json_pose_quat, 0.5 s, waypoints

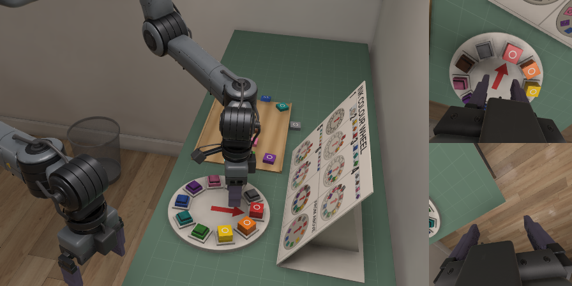R 349 -258 957, 0 0 -100, 0 -100 0, 94. L 416 122 869, 1 0 -100, 55 -84 1, 46. Base. Camera 790 -589 1641, -41 68 -61, 85 53 2
{"right": {"position": [0.349, -0.258, 0.957], "rotation": [0.001, -1.000, 0.000, 0.000], "gripper": 0.094}, "left": {"position": [0.416, 0.122, 0.869], "rotation": [0.002, 0.958, 0.287, 0.003], "gripper": 0.046}, "base": [0.000, 0.000, 0.000]}

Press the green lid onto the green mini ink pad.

{"right": {"position": [0.349, -0.259, 0.957], "rotation": [0.000, -1.000, 0.000, 0.000]}, "left": {"position": [0.352, 0.311, 0.865], "rotation": [0.000, 0.985, 0.170, 0.001]}}
